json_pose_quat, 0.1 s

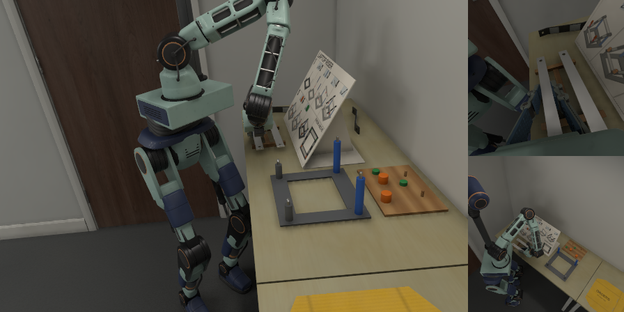R 168 195 31, -60 48 -64, 62 78 0, 25. Base. Camera 1054 -613 566, -70 55 -46, 66 75 -11
{"arm": {"position": [0.168, 0.195, 0.031], "rotation": [0.399, -0.299, -0.855, -0.139], "gripper": 0.025}, "base": [0.000, 0.000, 0.000]}

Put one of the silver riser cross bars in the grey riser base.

{"arm": {"position": [0.168, 0.195, 0.036], "rotation": [0.400, -0.299, -0.855, -0.139], "gripper": 0.001}}
